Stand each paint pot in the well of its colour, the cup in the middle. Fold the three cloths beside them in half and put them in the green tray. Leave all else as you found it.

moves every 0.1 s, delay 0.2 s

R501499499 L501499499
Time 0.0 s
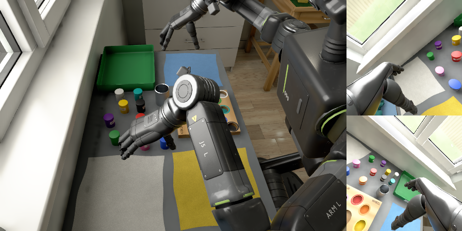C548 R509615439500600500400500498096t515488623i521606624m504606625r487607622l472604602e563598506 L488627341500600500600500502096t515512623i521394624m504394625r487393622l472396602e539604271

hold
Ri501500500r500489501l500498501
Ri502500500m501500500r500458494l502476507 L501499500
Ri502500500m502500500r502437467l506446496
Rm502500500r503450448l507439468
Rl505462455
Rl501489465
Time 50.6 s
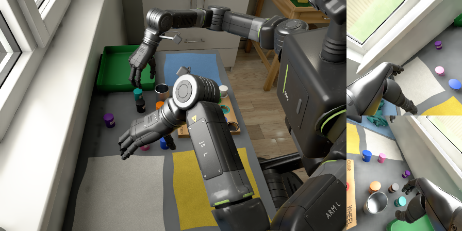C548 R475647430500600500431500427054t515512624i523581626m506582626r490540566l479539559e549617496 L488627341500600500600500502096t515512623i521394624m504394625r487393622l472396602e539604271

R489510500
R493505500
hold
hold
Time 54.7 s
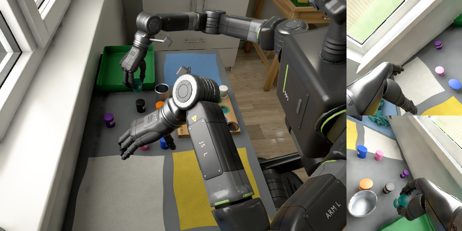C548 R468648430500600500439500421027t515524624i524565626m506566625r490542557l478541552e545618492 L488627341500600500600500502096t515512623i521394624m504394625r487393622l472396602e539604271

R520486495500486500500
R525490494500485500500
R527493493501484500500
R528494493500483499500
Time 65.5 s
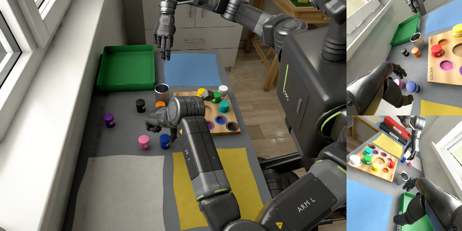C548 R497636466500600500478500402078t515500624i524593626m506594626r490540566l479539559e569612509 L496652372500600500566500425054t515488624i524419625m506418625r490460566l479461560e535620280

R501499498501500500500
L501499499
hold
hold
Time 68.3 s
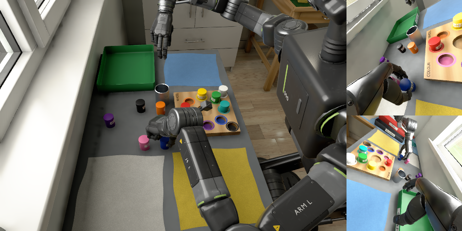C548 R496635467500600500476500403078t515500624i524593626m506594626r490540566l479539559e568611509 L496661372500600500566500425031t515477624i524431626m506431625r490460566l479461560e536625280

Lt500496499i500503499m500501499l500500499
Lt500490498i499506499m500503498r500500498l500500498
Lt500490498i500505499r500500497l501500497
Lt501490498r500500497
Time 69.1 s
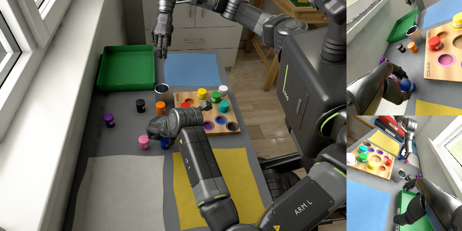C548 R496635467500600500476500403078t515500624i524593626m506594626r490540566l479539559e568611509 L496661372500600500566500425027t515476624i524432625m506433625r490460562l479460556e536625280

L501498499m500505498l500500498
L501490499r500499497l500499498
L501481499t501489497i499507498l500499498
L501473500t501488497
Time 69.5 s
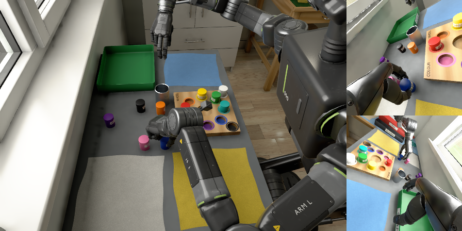C548 R496635467500600500476500403078t515500624i524593626m506594626r490540566l479539559e568611509 L496660372500600500566500425027t515475624i524432626m506433625r490460558l479460553e536625280

L502470501r499499499l500499499
L510471504l500499499e494483503
L519474508t502487497m500505498r500498499
L529484513500499500500i499507498
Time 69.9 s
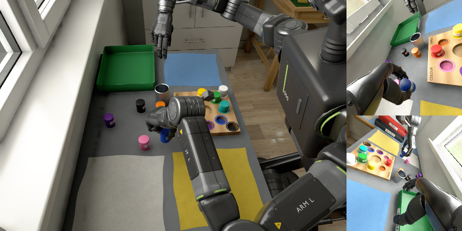C548 R496635467500600500476500403078t515500624i524593626m506594626r490540566l479539559e568611509 L498649373500600500566500425027t515475624i524433625m506433625r490459557l478459551e534619280

L537493517
L542499520
L543499521t501486497m500506498
L543499521500499499500
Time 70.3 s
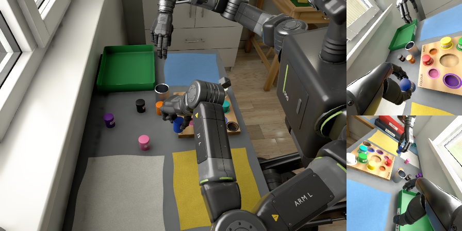C548 R496635467500600500476500403078t515500624i524593626m506594626r490540566l479539559e568611509 L512645380500600500566500425027t516475624i524433625m506434625r490457556l478458551e531617285

L544499521
L542499520500499500500e488496530
L540498519
L539498518
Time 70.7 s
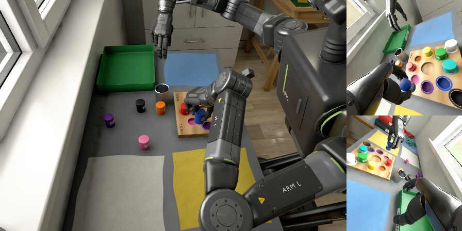C548 R496635467500600500476500403078t515500624i524593626m506594626r490540566l479539559e568611509 L529645389500600500567500426027t516475624i524433625m506434625r490457556l478458551e526617296

L536501516
L530506514
L523512510
L514517505500499499500
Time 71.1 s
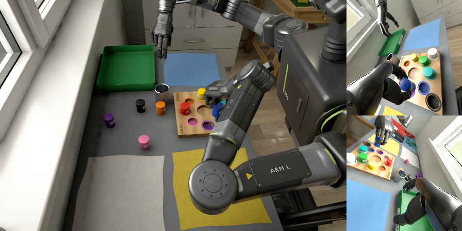C548 R496635467500600500476500403078t515500624i524593626m506594626r490540566l479539559e568611509 L544646396500600500568500426027t516475624i524433625m506434625r490457556l478458551e523616310

L507518501
L502512500500500500500
hold
hold
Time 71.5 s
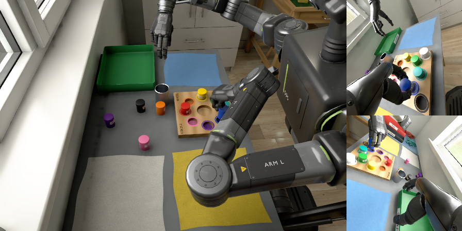C548 R496635467500600500476500403078t515500624i524593626m506594626r490540566l479539559e568611509 L547653398501600500568499427027t516475624i524433625m506434625r490457556l478458551e523621313

L501498499
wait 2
L500501499
L499503499
L499505499
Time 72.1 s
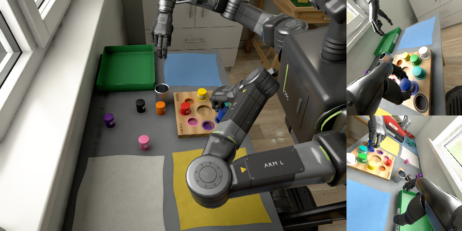C548 R496635467500600500476500403078t515500624i524593626m506594626r490540566l479539559e568611509 L547653398500600500568500427027t516475624i524433625m506434625r490457556l478458551e523621313

L500507499
L501508499
L501507499
L501506499
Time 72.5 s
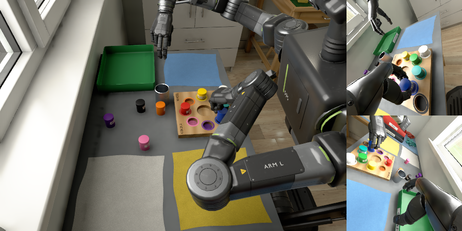C548 R496635467500600500476500403078t515500624i524593626m506594626r490540566l479539559e568611509 L547656398500600500568499427027t516475624i524433625m506434625r490457556l478458551e524623312

L501506499
L501504499e500500499
L501503499
hold
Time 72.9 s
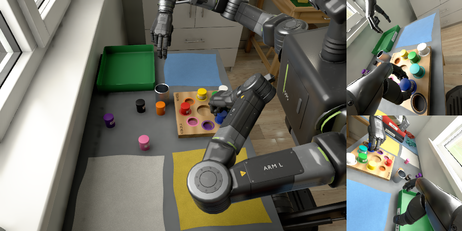C548 R496635467500600500476500403078t515500624i524593626m506594626r490540566l479539559e568611509 L547659398500600500568499427027t516475624i524433625m506434625r490457556l478458551e524625312

hold
Lt501490498i499506499m500504499
Lt500497500i500502500m500501500
Lt500501500i500499500m500499500
Lt500501500i500499500m500499500
Lt500501500i500498500m500498500
Lt500502500i500498500m500497500
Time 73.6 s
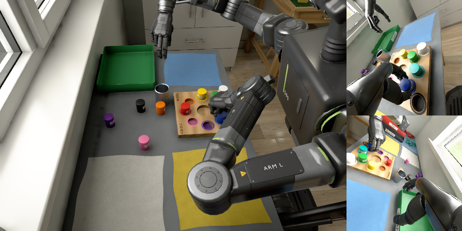C548 R496635467500600500476500403078t515500624i524593626m506594626r490540566l479539559e568611509 L547660398500600500568500427029t515477625i524432625m506433625r490457556l478458551e524624311

Lt500506500i500494500m500493500r500501501l500501501
Lt500507500i500493500m500492500r500503503
Lt500505500r500502506l501502505
Lt500502500m500497500r500501504l501501504
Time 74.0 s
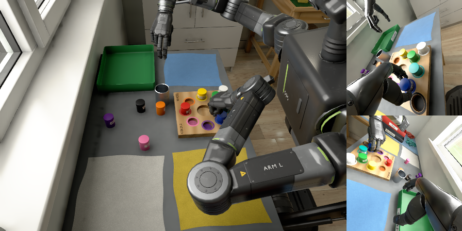C548 R496635467500600500476500403078t515500624i524593626m506594626r490540566l479539559e568611509 L547660398500600500568499427041t515482625i524426626m506426625r490459557l478459552e524624311

Lr500500503
Lr500500502l501501503
L501498499
L501491499r500500502
L501482499r500500502l500500502
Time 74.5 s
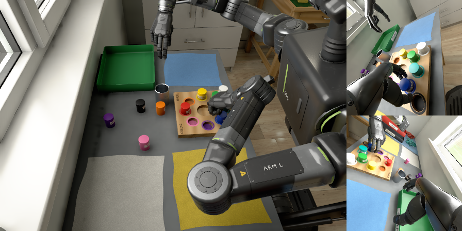C548 R496635467500600500476500403078t515500624i524593626m506594626r490540566l479539559e568611509 L547660398500600500568499427046t515484625i524423626m506423625r490460563l479461557e524624311

L499475499r500500502
L496473497500499500500t500502500i500497500m500497500r500500502
L486476493500497500500t500504500i500496500m500496500
L475482489500496500500
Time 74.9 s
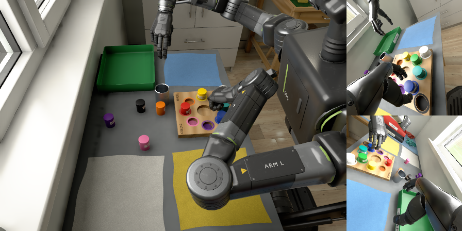C548 R496635467500600500476500403078t515500624i524593626m506594626r490540566l479539559e568611509 L546651397500600500568500427047t515484625i524423626m506422625r490460565l479461559e523619312

L466490486500495500500t500502500
L463496484500494500500e506496472
L459499483500494500500e507498471
L458499482500494501500e508499473
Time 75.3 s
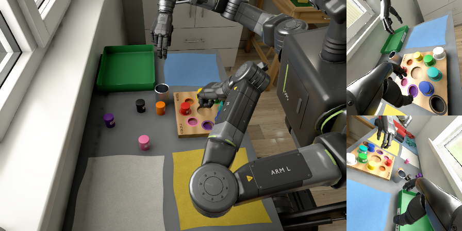C548 R496635467500600500476500403078t515500624i524593626m506594626r490540566l479539559e568611509 L535646393500600500573499431053t515488625i524419626m506419625r490460566l479461559e524617306

L458500482500494501500e507501477
L457499482501494501500e507500480
L456499481501494500500
L457498482500494500500
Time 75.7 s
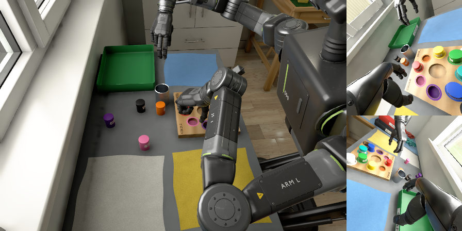C548 R496636467500600500476500403078t515500624i524593626m506594626r490540566l479539559e568611509 L515647385500600500579500439053t515488625i524419626m506419625r490460566l479461559e528616292

L459499482500494500500
L461500483500494501500
L464502484500495501500
L467505486500495501500
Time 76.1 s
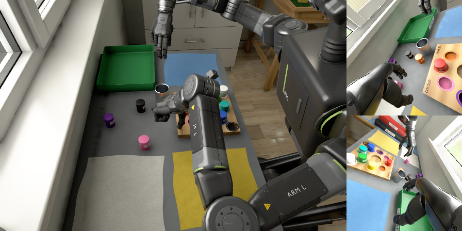C548 R496635467500600500476500403078t515500624i524593626m506594626r490540566l479539559e568611509 L499646379501600500583499445053t515488625i524419626m506419625r490460566l479461559e529616289

L471508487500496501500
L475510489500496501500e502502498
L480510491
L484509492
